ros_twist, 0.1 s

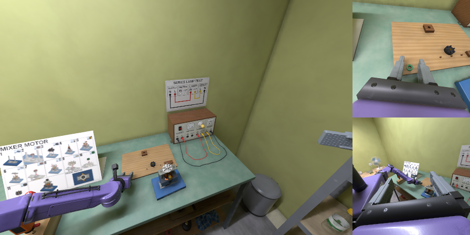R 322 -211 1365, 21 98 -7, 98 -21 1, 94. L 520 397 861, 79 22 -57, 26 -97 0, 36. Base. Camera 139 20 1512, 85 19 -50, 22 -98 0

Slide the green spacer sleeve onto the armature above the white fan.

right_twist: {linear: {x: 0.000, y: 0.000, z: 0.000}, angular: {x: 0.00, y: 0.00, z: 0.00}}
right_gripper: {position: 0.094}
left_twist: {linear: {x: -0.001, y: 0.003, z: -0.016}, angular: {x: 0.00, y: 0.00, z: 0.00}}
left_gripper: {position: 0.036}
cmd_vel: {linear: {x: 0.000, y: 0.000}, angular: {z: 0.00}}
